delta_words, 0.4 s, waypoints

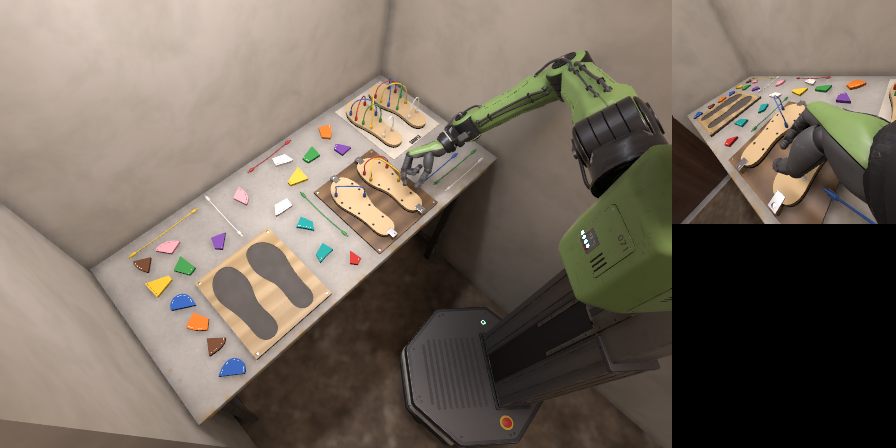R 230 1004 706, -25 64 -72, -92 7 38, 8, tips 15 30 125, 15 63 125, 6 44 74, -10 40 66. Base. Camera 1105, 1 87 49, 100 -1 0

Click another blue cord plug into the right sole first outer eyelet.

R right 66 down 57 away 81 tipnear 2 cw 18 tipright 9 open 1t499500500i500500500m500500500r500500500 B500500500
